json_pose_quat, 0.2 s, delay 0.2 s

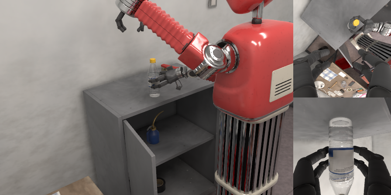R 568 123 510, 72 59 -36, -64 77 1, 53, tips 19 -36 146, 18 32 146, -18 31 146, -18 -34 146. L 545 249 826, 0 0 -100, -71 -70 0, 71, tips 18 48 147, 18 -39 141, -18 -39 141, -18 39 141. Camera -709 985 1143, 76 -48 -43, -56 -83 -6
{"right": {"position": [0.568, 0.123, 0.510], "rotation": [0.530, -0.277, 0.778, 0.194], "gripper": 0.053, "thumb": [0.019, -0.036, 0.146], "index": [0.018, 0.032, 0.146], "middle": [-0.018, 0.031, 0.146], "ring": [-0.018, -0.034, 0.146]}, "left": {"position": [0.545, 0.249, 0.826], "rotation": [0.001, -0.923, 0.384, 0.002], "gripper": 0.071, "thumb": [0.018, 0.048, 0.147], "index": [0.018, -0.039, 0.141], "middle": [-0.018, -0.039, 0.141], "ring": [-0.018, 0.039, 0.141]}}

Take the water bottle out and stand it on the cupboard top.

{"right": {"position": [0.567, 0.123, 0.498], "rotation": [0.530, -0.276, 0.778, 0.193], "gripper": 0.038, "thumb": [0.018, -0.010, 0.139], "index": [0.020, -0.007, 0.130], "middle": [-0.016, -0.005, 0.133], "ring": [-0.016, 0.002, 0.134]}, "left": {"position": [0.558, 0.173, 0.765], "rotation": [0.000, -0.800, 0.600, -0.002], "gripper": 0.047, "thumb": [0.018, 0.033, 0.132], "index": [0.018, -0.029, 0.130], "middle": [-0.018, -0.029, 0.130], "ring": [-0.018, 0.029, 0.130]}}
